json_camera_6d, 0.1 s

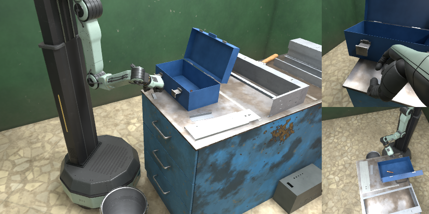R -51 -107 1609, -17 46 87, 91 -26 31, 14, tips 22 33 129, 23 80 131, 8 52 90, -13 48 80. Camera 1642, 0 -83 -55
{"arm": {"position": [-0.051, -0.107, 1.609], "rotation": [-0.372, -0.847, 0.380, 0.913, -0.260, 0.314], "gripper": 0.014, "thumb": [0.022, 0.033, 0.129], "index": [0.023, 0.080, 0.131], "middle": [0.008, 0.052, 0.090], "ring": [-0.013, 0.048, 0.080]}}

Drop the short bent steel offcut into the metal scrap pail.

{"arm": {"position": [-0.050, -0.083, 1.612], "rotation": [-0.371, -0.847, 0.380, 0.913, -0.260, 0.313], "gripper": 0.015, "thumb": [0.022, 0.033, 0.129], "index": [0.023, 0.079, 0.130], "middle": [0.008, 0.053, 0.090], "ring": [-0.013, 0.048, 0.080]}}
